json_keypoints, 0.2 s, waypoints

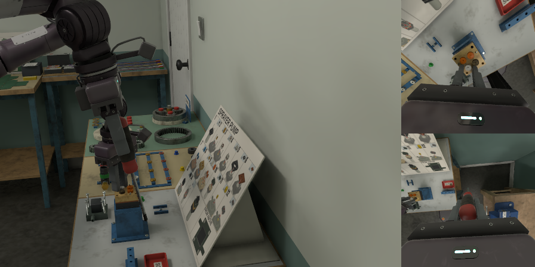R 483 -272 366, 21 0 -98, 7 -100 1, 29. L 444 68 132, 0 0 -100, -59 -81 0, 20. Base. Camera 539 -1042 646, 10 94 -33, 99 -11 -3
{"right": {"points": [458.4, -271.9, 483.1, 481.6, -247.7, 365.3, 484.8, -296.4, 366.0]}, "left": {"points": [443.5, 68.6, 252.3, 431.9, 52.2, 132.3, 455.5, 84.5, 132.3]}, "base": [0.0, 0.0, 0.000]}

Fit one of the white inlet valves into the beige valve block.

{"right": {"points": [458.2, -272.0, 483.4, 482.3, -262.1, 365.8, 483.6, -282.1, 366.1]}, "left": {"points": [443.7, 68.7, 273.8, 431.6, 52.6, 153.8, 456.4, 84.0, 153.8]}, "base": [0.0, 0.1, 0.000]}
